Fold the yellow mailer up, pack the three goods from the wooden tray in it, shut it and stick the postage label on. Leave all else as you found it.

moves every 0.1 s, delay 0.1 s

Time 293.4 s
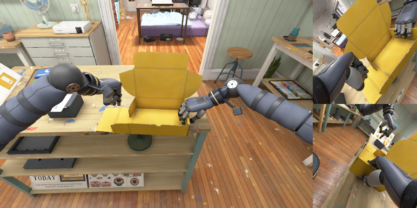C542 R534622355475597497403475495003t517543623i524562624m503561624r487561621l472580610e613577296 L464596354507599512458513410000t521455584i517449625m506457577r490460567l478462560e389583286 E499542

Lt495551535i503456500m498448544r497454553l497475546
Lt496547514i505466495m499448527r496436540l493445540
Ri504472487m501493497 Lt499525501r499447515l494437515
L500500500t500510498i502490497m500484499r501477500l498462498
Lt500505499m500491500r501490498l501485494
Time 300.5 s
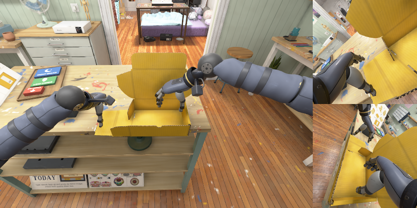C542 R514604359500600504406498533072t515504625i521590625m504591625r487591621l473591608e603557306 L445615360501600509499509400096t515513623i521397625m504394625r488394621l473398603e386591279 E499542

R496516500500502498500t500495500i500505500m500505500r500504500l499506498 L502501497
R498519500m500503500r500503500l500504499
R499521500t500495500i500504500m500505500r500505500l500504498 L502500498499500500500
R500522500m500503500 L503500497
R501522500t500496500i500504500m500504500r500504500l500504498 L504500497
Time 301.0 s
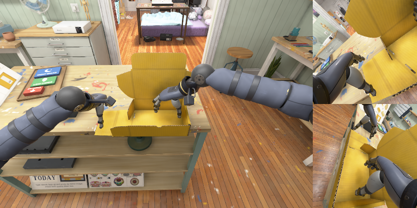C542 R512613360502600504406500535086t515496625i521597625m504597625r487598622l472597606e601561308 L446615359501600508499508400096t515513623i521397625m504394625r488394621l473398603e386591279 E499542

R500525500e500508499 L504501498
R500525500 L505501498
R500522500 L507502497
R500519500 L509502496
R501519499 L510501497
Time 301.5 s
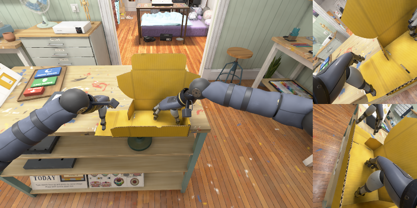C542 R512625360501600505406499535092t515493625i522600625m504599625r487601622l472600604e600566308 L449617358501600508499508400096t515513623i521397625m504394625r488394621l473398603e387592279 E499542

R502524499i499500500 L508502498
R502524499t501502500
Rm501504502 L502502503
Rt502505501m501505502
R504524499t503506501m501506502
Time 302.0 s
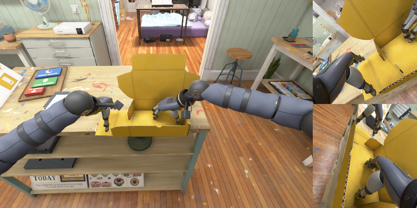C542 R511625361500600507406498535094t513490623i521600626m503597624r487601622l472600604e600568309 L452617357501600509499509400096t515513623i521397625m504394625r488394621l473398603e389593282 E499542

hold
Rt503508502m501507502
Ri500500499m501508502 L500503505
Rt504509502 L500503506
Rm501509502 L500503505
Rt504510503m501509502
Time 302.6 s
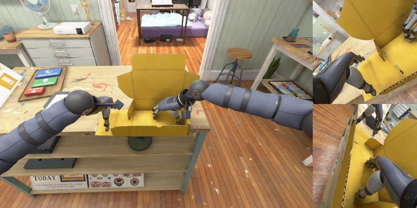C542 R512625362500600507406498535094t514490623i521600625m504598625r487601622l472600604e600568309 L452617358501600509499509400096t515513623i521397625m504394625r488394621l473398603e389593282 E499542

Ri500500501m501509502
Rt504510503
Rt504510502m501510501 L506503505
Rt504510502 L521504508499501500500
Rt504511502m500510501 L532504510
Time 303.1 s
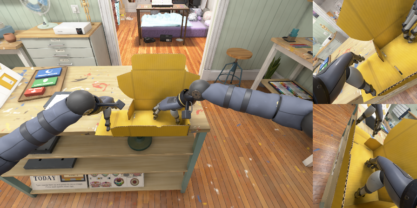C542 R512625362500600508407498535093t515492624i521600626m505599625r487601622l472600604e600568309 L454617358501600509499509400096t515513623i521397625m504394625r488394621l473398603e390594283 E499542

Rm500511501 L533504508
L528503505
Rt504511502m500511500 L526503505
L525503505
Rt504511502m500511500 L526503505e518500513
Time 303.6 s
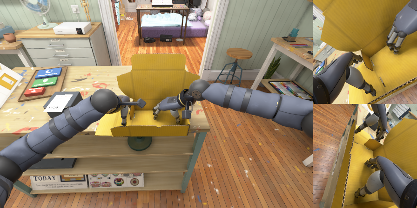C542 R512625362500600507406498535092t515493624i521600626m505599626r487601622l472600604e600567309 L470618360501600508498508400096t515513623i521397625m504394625r488394621l473398603e402597292 E499542

L526503505i500497499
Rm499511500 L527503505i502496499
L517504504i502495498
L493504503
Rt504512503m499511500 L472505502i500499500
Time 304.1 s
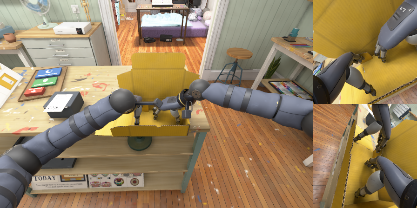C542 R512625362501600507406498535092t515493624i521600626m504600625r487601622l472600604e600567309 L481618361501600509498509400096t515513623i521394624m504395626r488394621l473398603e411597298 E499542

L463506501i499500500
L460504500503500500500
Rt505511502m500512500 L454502499510500499500
L455501498514500499500e456496461
Rt502505501m500504500 L467501496512500499500
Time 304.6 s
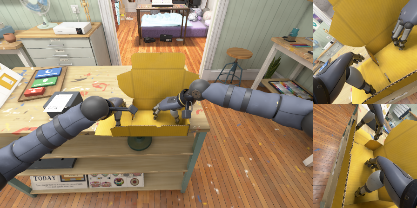C542 R512625361501600507406498535092t515493625i521600626m504600625r487601622l472600604e600567309 L460618359501598519498519402096t515513623i521394624m504394625r488394621l473398603e395597286 E499542

Rt501507502i500497501m500500501 L481502492509501500500
Rt501509502i500495501m500498500 L489503482510500500500
Rt501508502i500497500m500500501 L494502475510500500500
Rt501508502i500498500 L498502478509500499500
Rt501507502i500499500 L503502486507500499500
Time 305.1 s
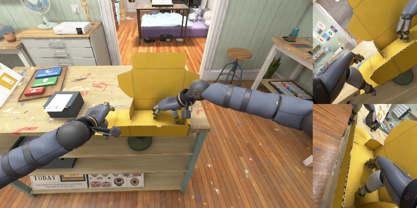C542 R512625361500600507406498535092t513491624i520599626m503597624r487601622l472600604e600567309 L452617349502592538498538408096t515513623i521394624m504394625r488394621l473398603e382596269 E499542

Rt502506501m501502501 L511503493505500500500
Rt502505501i501500500 L516503499504500500500
L518504502504500500500
L516503506504500500500
L512503511
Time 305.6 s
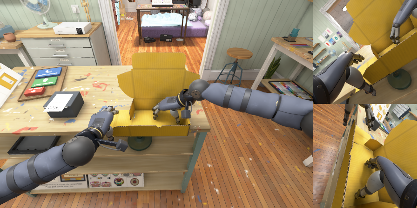C542 R512625361500600507407498535093t514490623i521599626m503597624r487601622l472600604e600567309 L459617346502588548498548412096t515513623i521394624m504394625r488394621l473398603e384602267 E499542

L507503518501500500500e508502511
Rt502505501i500501500 L503502525
L503502528499500500500
L505503525497500500500
L509505522493500500500t500499500
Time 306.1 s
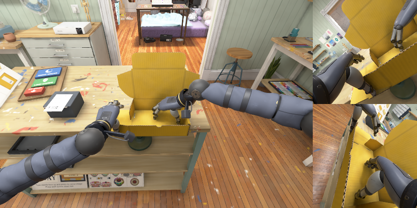C542 R512625361500600507406498535093t513490623i521599626m503597624r487601622l472600604e600567309 L462617355502587549498549413096t515514623i521394624m504394625r488394621l473398603e390604273 E499542

L515507519488500500500
L521508515483500500500t501498501
L523509511481500501500
L523508508481500501500
L525508504483500501500i501502501e528493526
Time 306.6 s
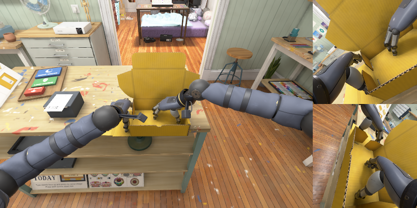C542 R512625361500600507406498535093t513490623i520599626m503597624r487601622l472600604e600567309 L471621361502597524498524403096t514512623i520394624m504394625r488394621l473397603e400603286 E499542

L529507501486500501500t502499501
Rm501503501 L532506498490500501500i503500500
L528505497493500501500i502498499
L515504499t504502499i500498499
L499502503t503504499
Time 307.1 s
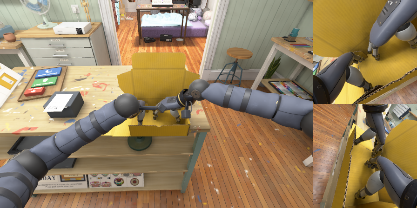C542 R511625361500600507406498535093t514490623i521599626m503598624r487601622l472600604e600567309 L485623359500600505497505400096t514507624i522399626m504394625r488394621l473397603e415602296 E499542

L482500506501500499500t504507498
L469498508503500499500t502506498i500497499m500501499r500501500l499500500
L464496506505501500500m500501500
L467496503506502500500t498497501i500498499r500504500l500501501
L473496500507503499500t498488504i500502501m500502501
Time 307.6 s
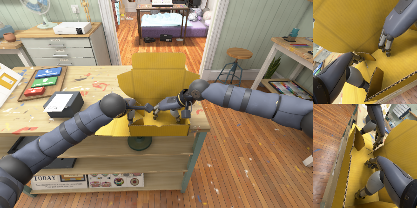C542 R512625361500600507406498535093t514490623i521599626m504598624r487601622l472600604e600567309 L473620360501599511496511401096t517512623i521398626m504395625r488395621l472399604e407601292 E499542

L478496499507503499500t498479505i500507502m500505501r500505500l500502501e473495481
L481497497507503500500t499499500i500497499m500501500r500502500l499500500
L483499495507503500500t500503498i500500499m500504499r500504500l500502501
L484500493507503500500t500506498i500498499r500503500
L485501491507503500500t500500499i500499499m500504500r500505500
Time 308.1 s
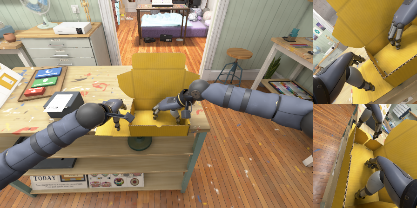C542 R512625361500600507406498535093t514490623i521599626m504598624r487601622l472600604e600568309 L462618357502597525491525404086t515503625i521403627m504400625r488401621l472400605e393599281 E499542

L486501490507503500500t500498499i500497498m500505500
L488502489507503501500t500496500i500503498m500505500r500505500l500505502
L488503488507503501500t500496500m500505500
L488503488507503501500t500495500i500492498m500505500r500505500l500506503
L488503488507503500500t500491500i500497500m500503500r500502500l500503501
